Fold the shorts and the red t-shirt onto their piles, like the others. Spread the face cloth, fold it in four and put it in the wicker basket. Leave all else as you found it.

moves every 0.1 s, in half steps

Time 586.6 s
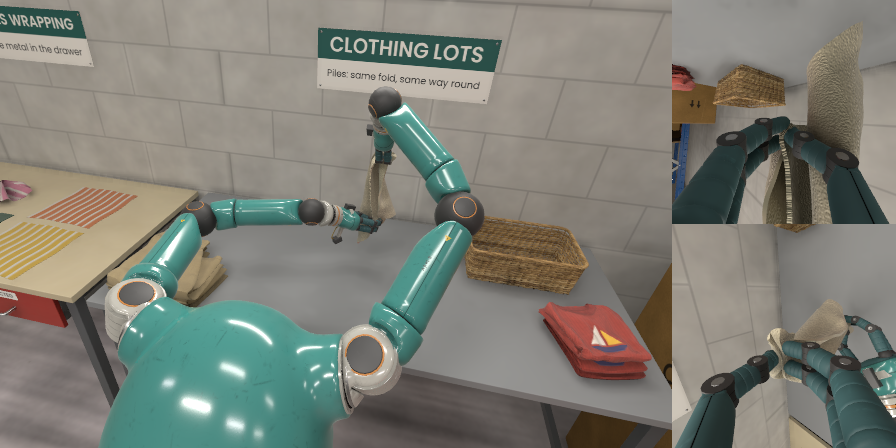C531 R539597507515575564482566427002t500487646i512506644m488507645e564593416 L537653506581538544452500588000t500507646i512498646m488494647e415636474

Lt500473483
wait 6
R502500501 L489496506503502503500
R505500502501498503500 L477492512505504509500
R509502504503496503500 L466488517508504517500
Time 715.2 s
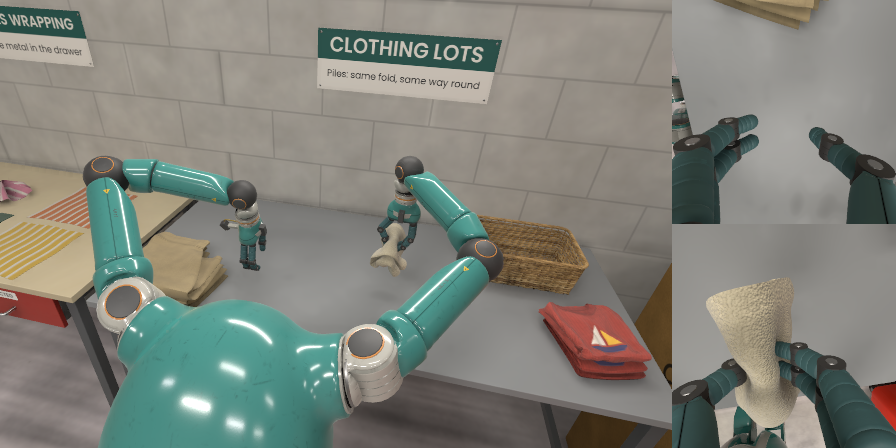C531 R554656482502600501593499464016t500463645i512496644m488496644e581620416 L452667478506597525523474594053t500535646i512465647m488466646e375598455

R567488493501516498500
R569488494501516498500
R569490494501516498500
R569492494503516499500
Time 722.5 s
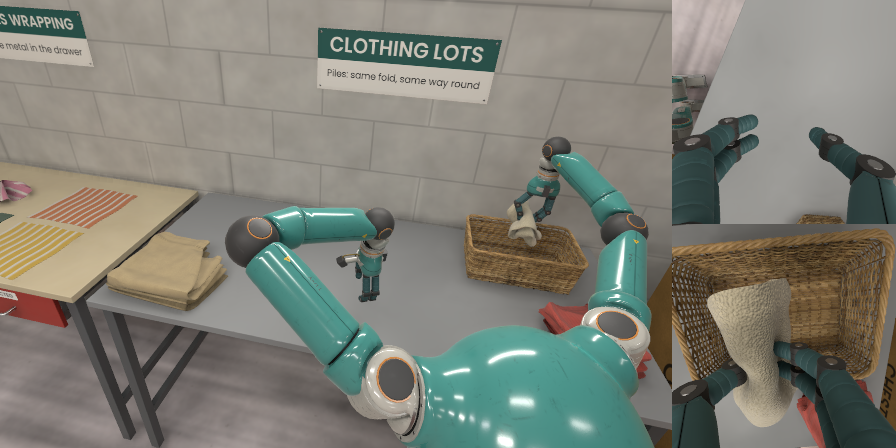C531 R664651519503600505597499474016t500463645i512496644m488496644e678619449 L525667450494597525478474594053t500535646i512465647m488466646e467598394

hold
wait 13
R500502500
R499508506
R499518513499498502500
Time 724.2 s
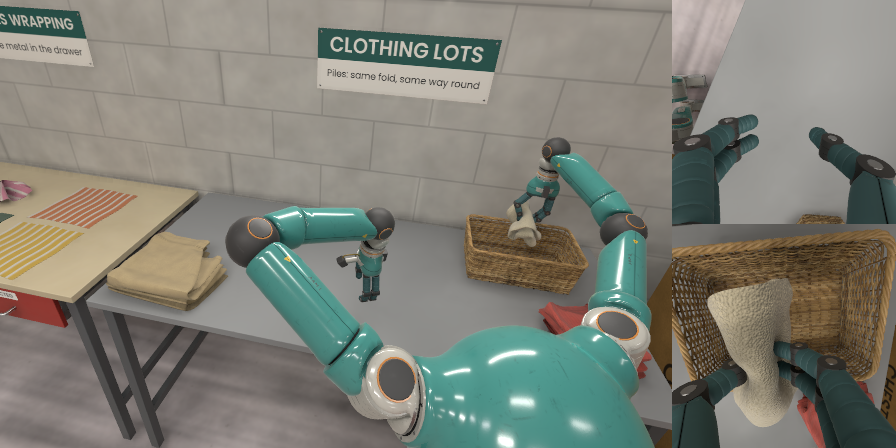C531 R664652520502600505597499474016t500463645i512496644m488496644e678620449 L525667450494597525478474594053t500535646i512465647m488466646e467598394

R496532518497498501500
R494540522497496501500
R494542523497496501500
R495544520497498501500
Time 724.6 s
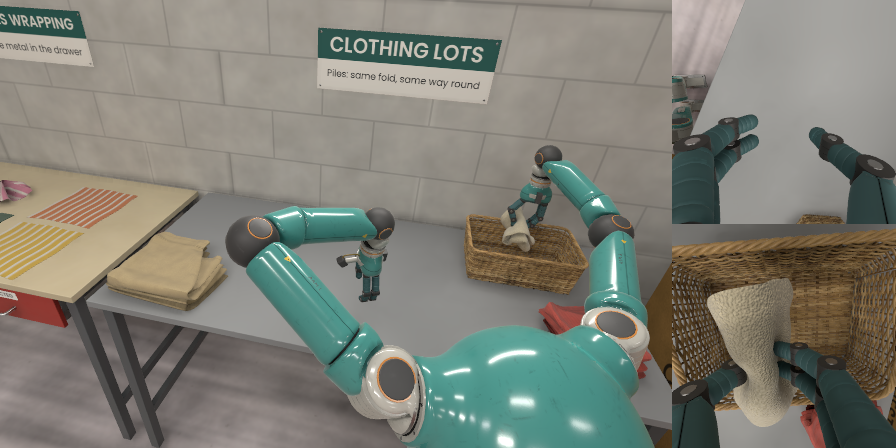C531 R663661525501600502597499476016t500463645i512496644m488496644e674623452 L525667450494597525478474594053t500535646i512465647m488466646e467598394

R496546514497498501500
R497546507
R498546505499498502500
R498546504t500525494
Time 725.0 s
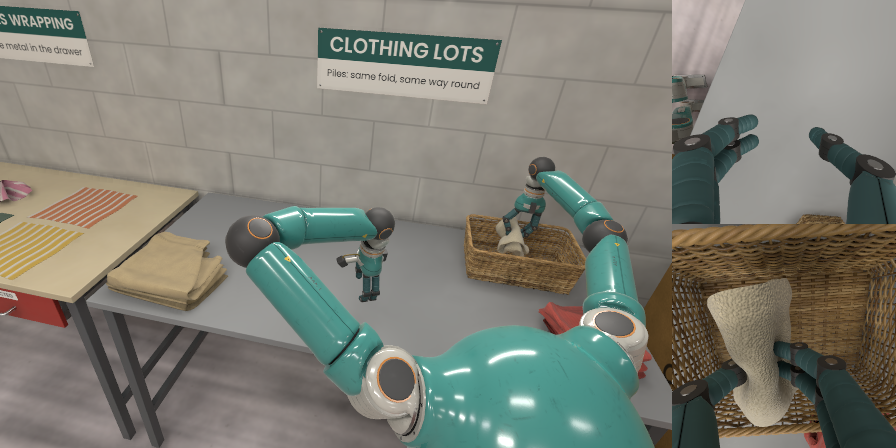C531 R662671527500600501597500476016t500463645i512496644m488496644e673627454 L525667450494597525478474594053t500535646i512465647m488466646e467598394

R497548503
R497550501
R497548501497498501500
R497548501
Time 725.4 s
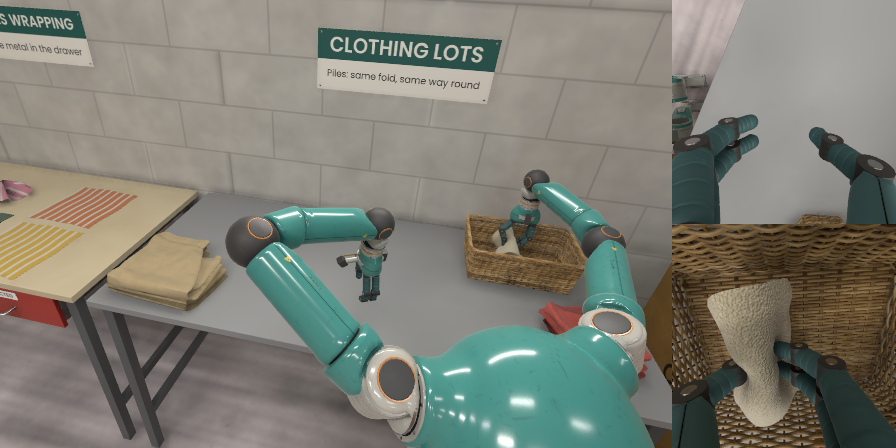C531 R661682527500600500597500476016t500463645i512496644m488496645e674632454 L525667450494597525478474594053t500535646i512465647m488466646e467598394

R495548502
R495546502
R490538502
R488532503
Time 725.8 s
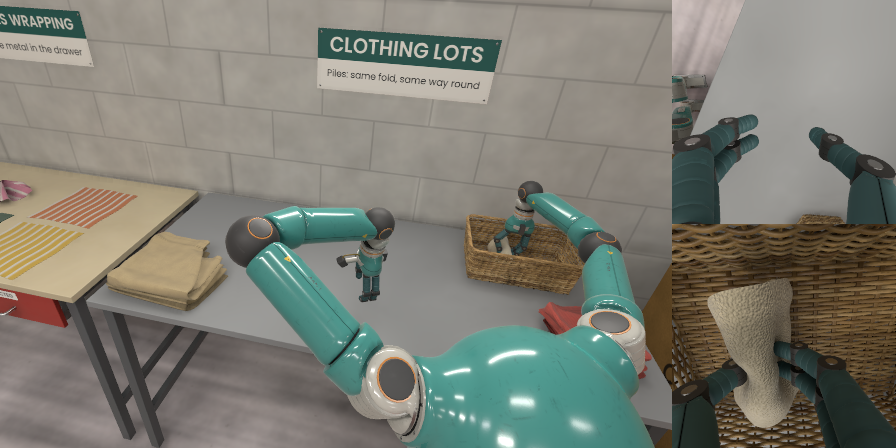C531 R660691528500600500597500477016t500463645i512496644m488496644e674637454 L525667450494597525478474594053t500535646i512465647m488466646e467598394

R488524503
R493518501
R496510500
hold
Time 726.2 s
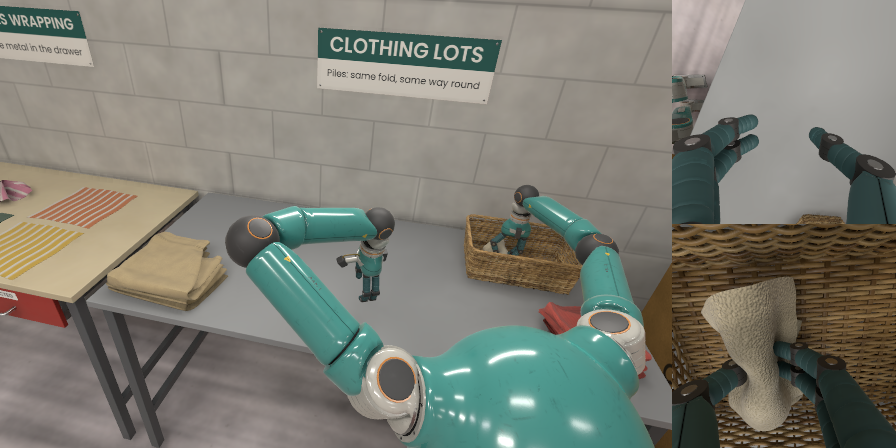C531 R658694528500600500597500476016t500463645i512496644m488496644e673639455 L525667450494597525478474594053t500535646i512465647m488466646e467598394

hold
hold
hold
hold
R500504500
hold
R500504500
hold
hold
R500504500
R500506500
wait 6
Rt500521495i500490494m500491494
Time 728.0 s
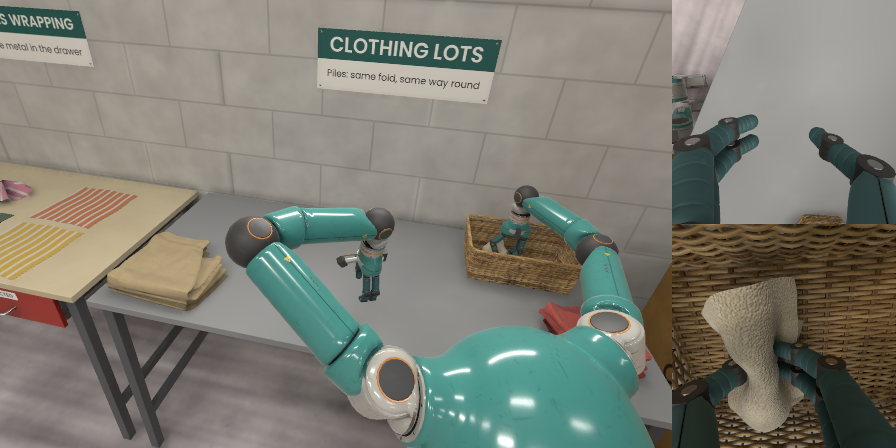C531 R658695528500600500597500476016t500463645i512496644m488496644e673639455 L525667450494597525478474594053t500535646i512465647m488466646e467598394

Rt500506500i500517503m500517503
Rt500488501i500545504m500545504
Rt500481501i500550503m500550503
Rt500478500i500545499m500545499
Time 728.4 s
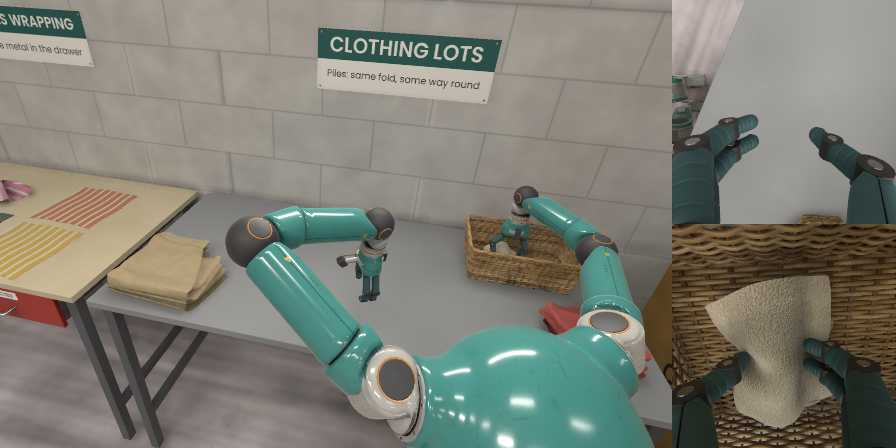C531 R658695528500600500597500477067t500451646i512536649m488536649e673639455 L525667450494597525478474594053t500535646i512465647m488466646e467598394

Rt500483499i500538494m500538494
R502500501500502500500t500495500i500528493m500529493
Rt500501500i500515496m500516495
R500500500500500500500i500497501m500497501
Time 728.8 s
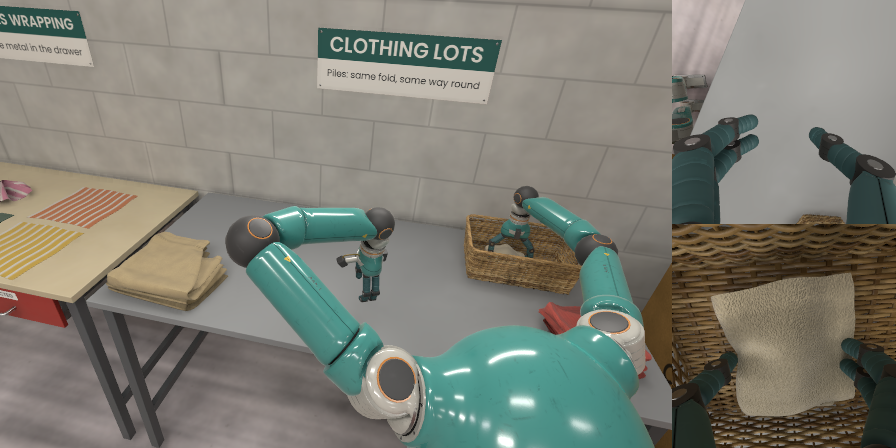C531 R658695528500600500597500476106t500443645i512566643m488567643e673639455 L525667450494597525478474594053t500535646i512465647m488466646e467598394

Rt500503500i500490503m500489503
Ri500489503m500489504
R501502498t500504500i500494502
R500504500t500509501i500493502m500492502
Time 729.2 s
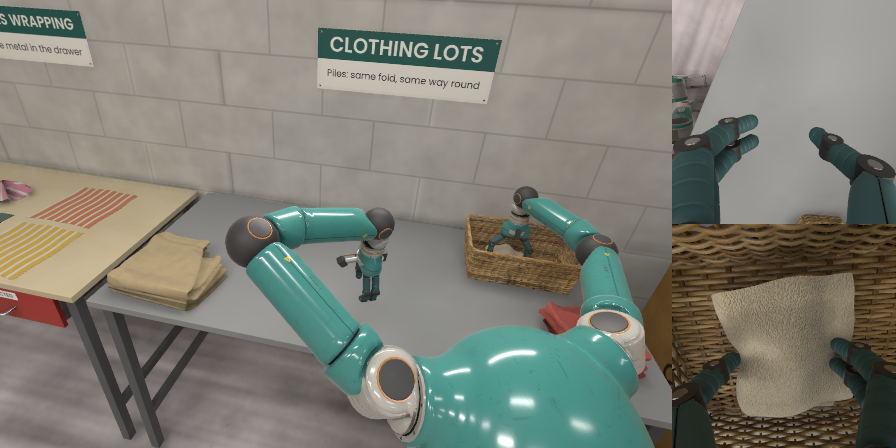C531 R658695528500600500597500476093t500446645i512556646m488556647e673639455 L525667450494597525478474594053t500535646i512465647m488466646e467598394

R500506500t500516500i500489501m500488501
R500506500t500519500i500486501m500485501
Rt500513499i500490500m500489500
R500504500t500505500m500494500
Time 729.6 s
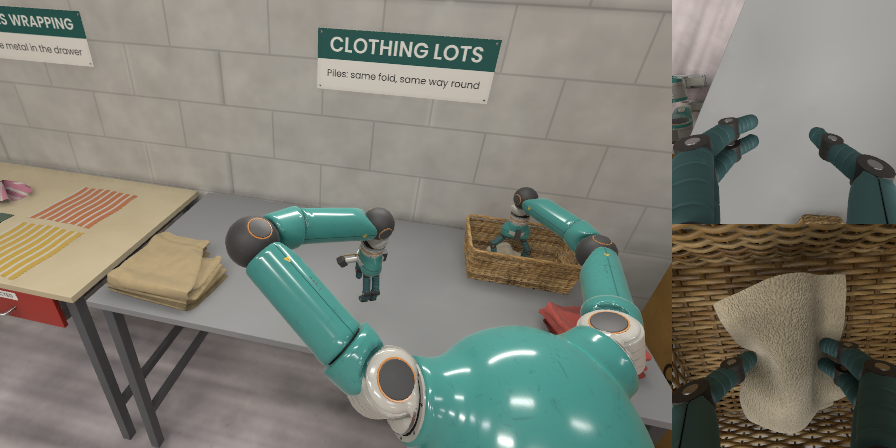C531 R658696528500600500597500476063t500463645i512544647m488543647e673640455 L525667450494597525478474594053t500535646i512465647m488466646e467598394

R500506500t500499499m500498499
Rt500504499i500493499m500493499
Rt500503499i500494499m500494499
Rt500502500i500495499m500496499
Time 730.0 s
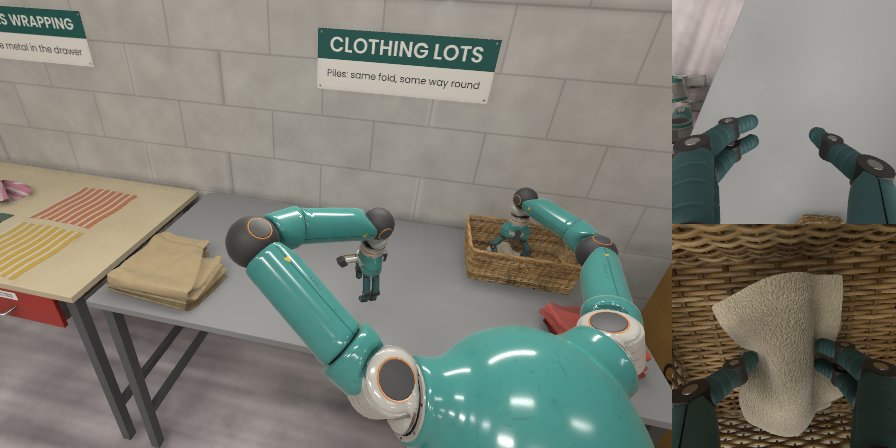C531 R658697528500600500597500476058t500465645i512540646m488539646e673640455 L525667450494597525478474594053t500535646i512465647m488466646e467598394

R499504502t500501500i500497500m500497500
R500506500
R500504500
hold
R500504500
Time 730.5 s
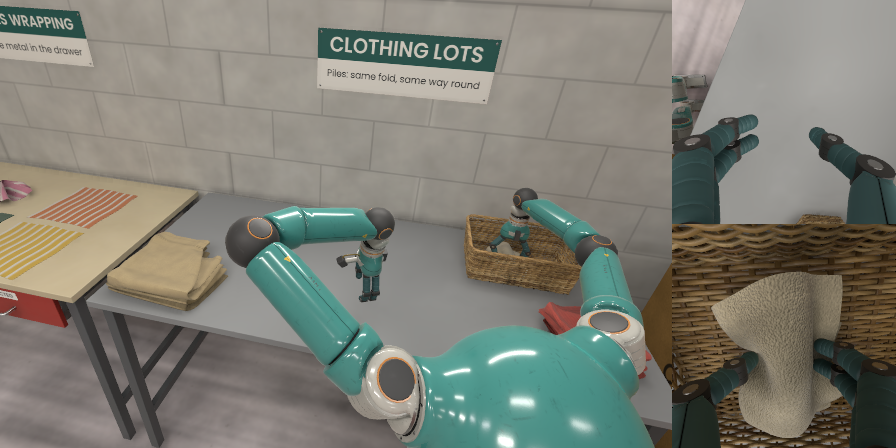C531 R658697528500600500597500476057t500464645i512539646m488538646e673640455 L525667450494597525478474594053t500535646i512465647m488466646e467598394

R500506500t500500501i500499500m500499500
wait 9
R500504500500500504500t500498501i500501501m500501501
R500502500502500510500t500487501i500511501m500511501
R502500501502500514500t500478501i500522501m500522501
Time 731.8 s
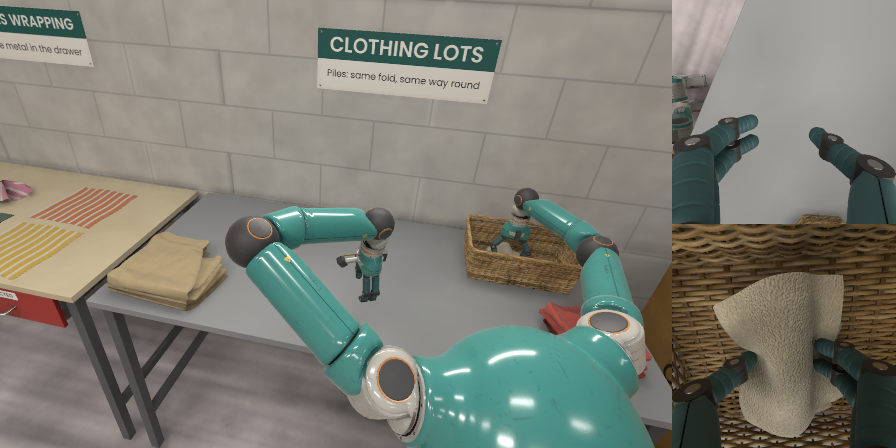C531 R658697528497600501597503476062t500461647i512541647m488540647e674640454 L525667450494597525478474594053t500535646i512465647m488466646e467598394

R504500500502500514500t500475499i500524500m500524500
R507500499504500515500t500481498i500523498m500523498
R512502497504500515500t500487498i500517497m500518497
R514502498503500512500i500513497m500514497
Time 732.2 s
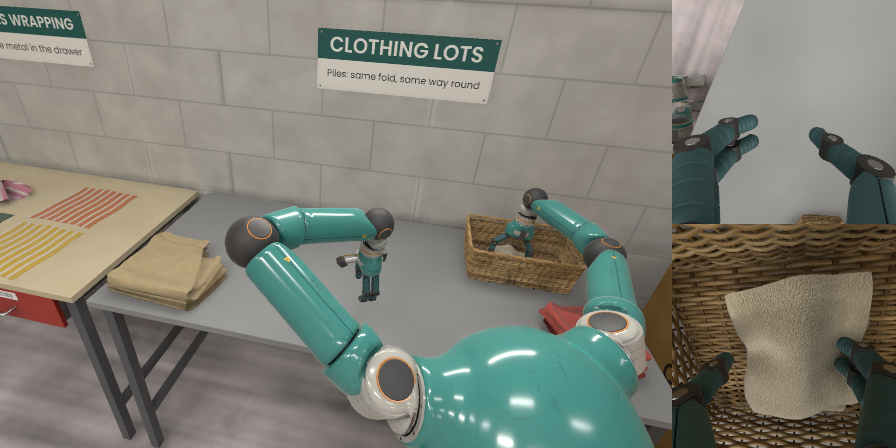C531 R658695528487599503596513477111t500436646i512565647m488564647e678640452 L525667450494597525478474594053t500535646i512465647m488466646e467598394

R514504498t500497500
R511506496t500500501
R511504496t500501500i500502499m500502499
R512504499i500499500m500499500
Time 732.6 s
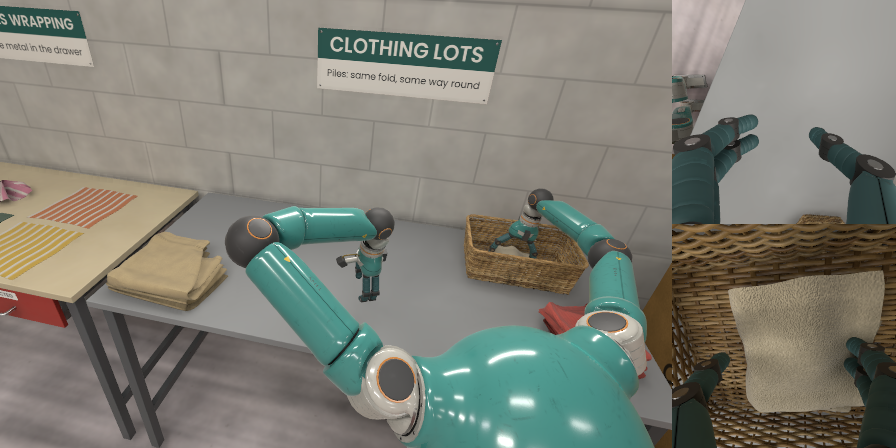C531 R660695527485599504596515477121t500434646i512572645m488572645e680640451 L525667450494597525478474594053t500535646i512465647m488466646e467598394

R512504499i500498501m500498501
R512504497i500497501m500498501
R512504497i500497501m500497501
R512504497i500497501m500497501
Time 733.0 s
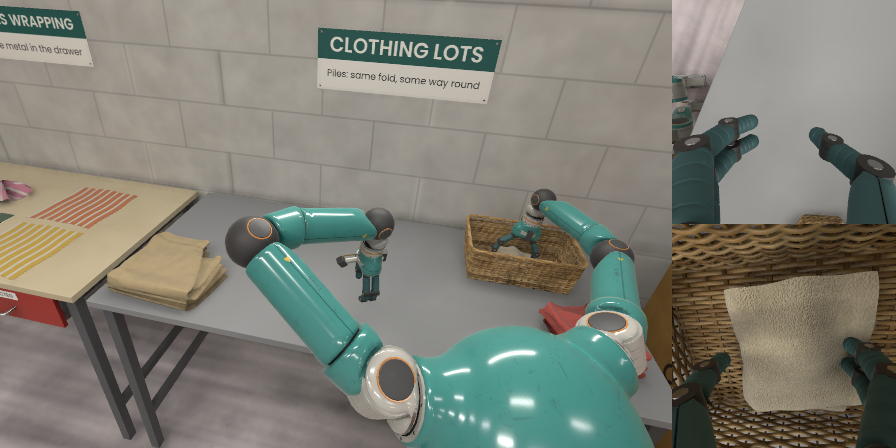C531 R662695527485599504596515477116t500434645i512568646m488568646e681640451 L525667450494597525478474594053t500535646i512465647m488466646e467598394

R512504499i500498501
R512504499i500498500m500499500
R510504498i500499500m500499500
R512504497
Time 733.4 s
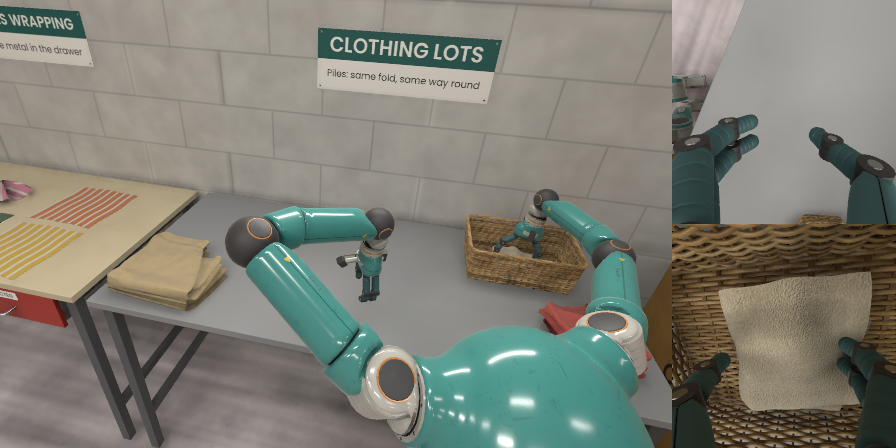C531 R664695526485599504596515477112t500434645i512564647m488564647e682640450 L525667450494597525478474594053t500535646i512465647m488466646e467598394

R512504497
R512504499
R510502498i500502500m500502500
R508504497
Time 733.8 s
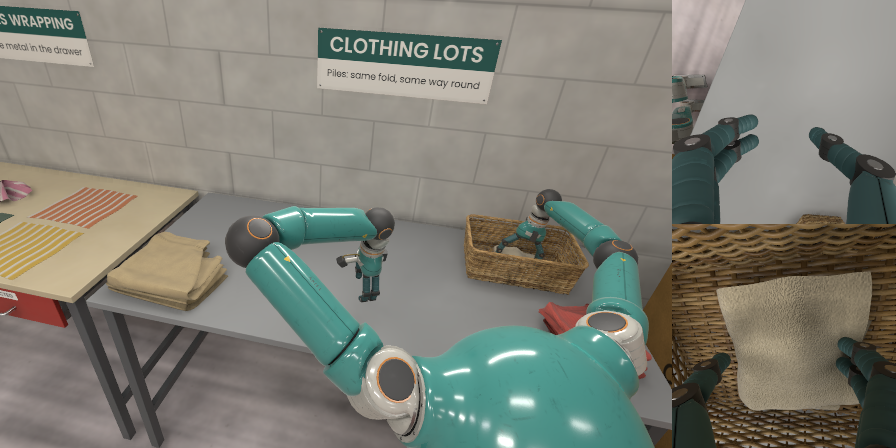C531 R666694526485599504596515477112t500434645i512564647m488564647e683640450 L525667450494597525478474594053t500535646i512465647m488466646e467598394

R505504498
Ri500502500
hold
hold
R504494500m500502499
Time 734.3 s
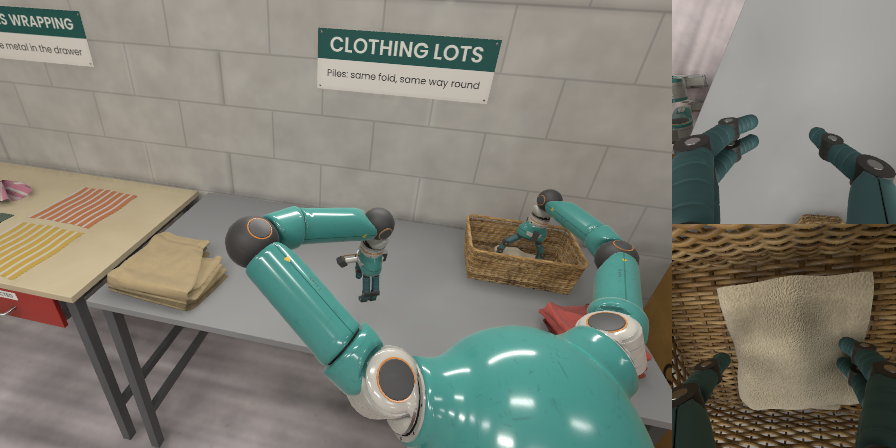C531 R666695526485599504596515477113t500434645i512564647m488564647e683640449 L525667450494597525478474594053t500535646i512465647m488466646e467598394

R504482500
R502466501499502502500
R500456500m500501500
R501452498499500497500i500500499m500499500
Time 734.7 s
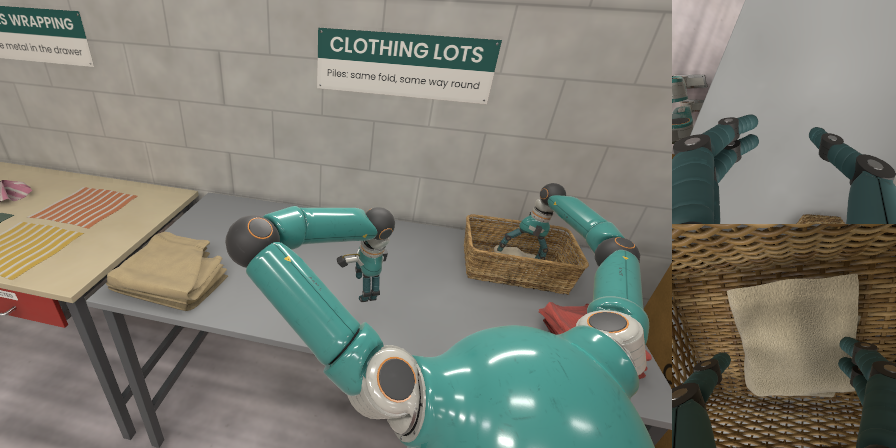C531 R667688526484599504596516476114t500434645i512566647m488566646e682637449 L525667450494597525478474594053t500535646i512465647m488466646e467598394

R501452498498500495500i500499500
R502452496497500492500
R504454495497500492500
R507460494498500495500
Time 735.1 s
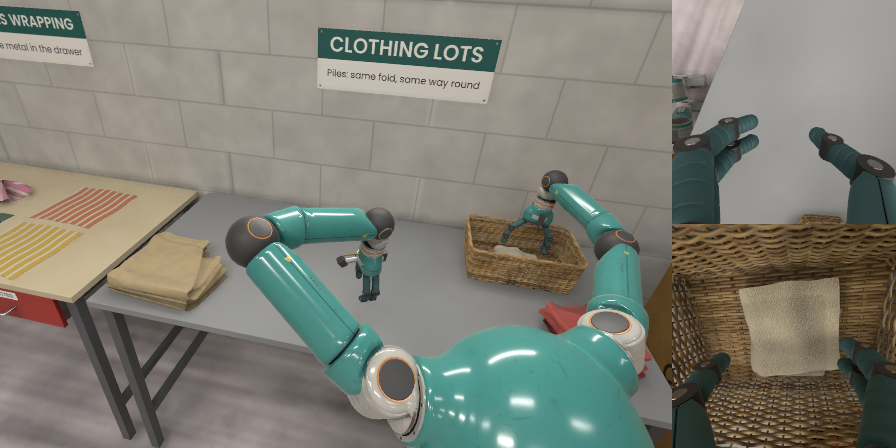C531 R668678525490599502597511476114t500434645i512565647m488565646e680632450 L525667450494597525478474594053t500535646i512465647m488466646e467598394

R505466494500500496500
R505474494500500496500
R504482495
R501492498498500499500
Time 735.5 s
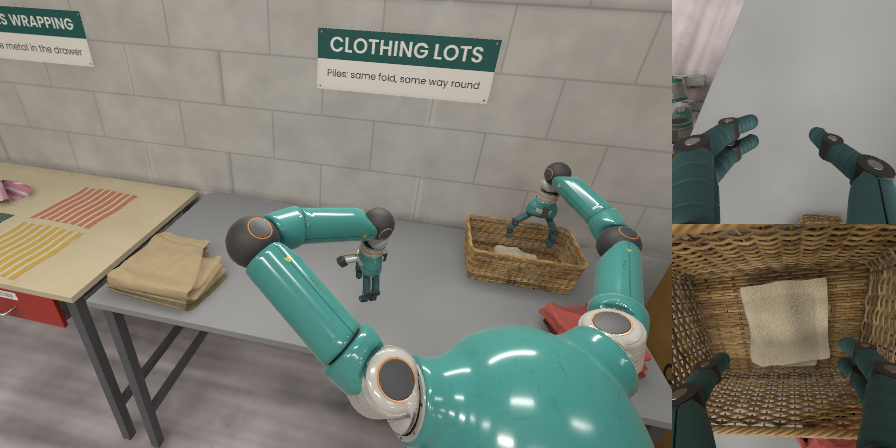C531 R669672524492600502597508476114t500434645i512565647m488565646e680629450 L525667450494597525478474594053t500535646i512465647m488466646e467598394

R500498500
hold
hold
R498482499503500499500
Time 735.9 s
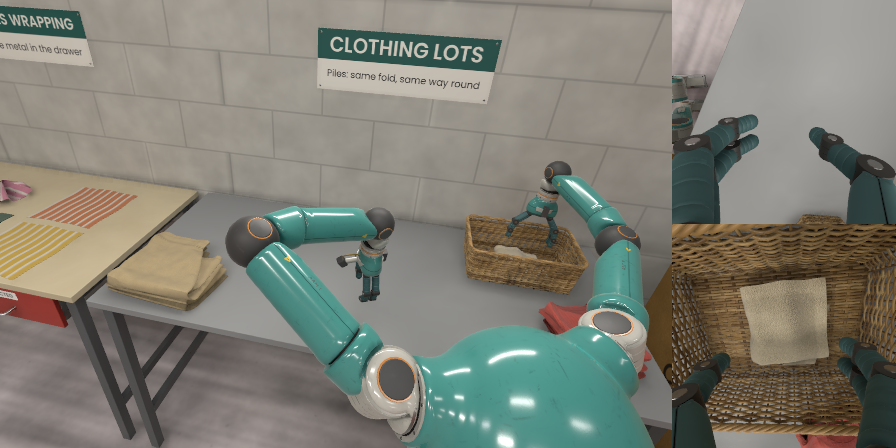C531 R669671524492600501597508476114t500434645i512565647m488565646e680629450 L525667450494597525478474594053t500535646i512465647m488466646e467598394

R497460497505500498500
R495440491511498496500
R491432485512496497500
R488438479512494497500
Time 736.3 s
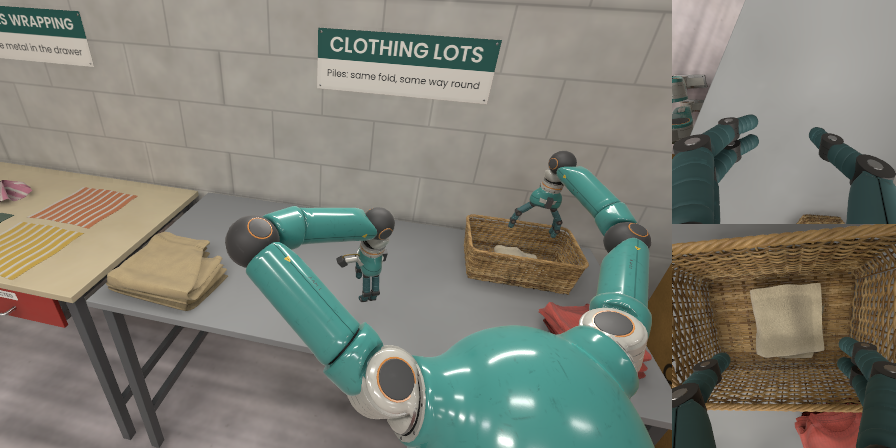C531 R668660522495600508597507478114t500434645i512565647m488565646e683625447 L525667450494597525478474594053t500535646i512465647m488466646e467598394

R483450475512492497500
R475460462512492499500
R469466448509490500500
R465472438509488500500
